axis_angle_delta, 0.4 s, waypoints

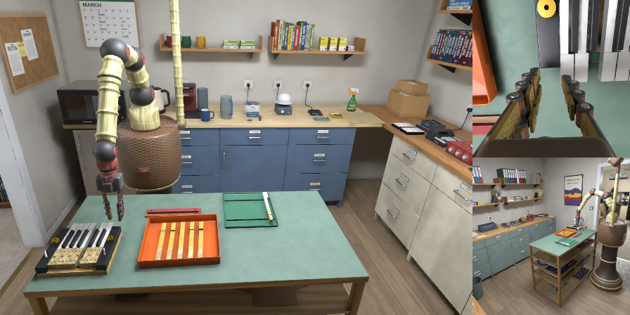R 633 -43 98, 4 0 -100, -1 -100 0, 30. Base. Camera 1715 333 853, -90 10 -42, 10 99 2

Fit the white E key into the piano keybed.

position: -4.7 14.5 0.5; rotation: -0.35 0.94 -0.07 0.5; gripper: 3.0
base: 0.0 0.0 0.0
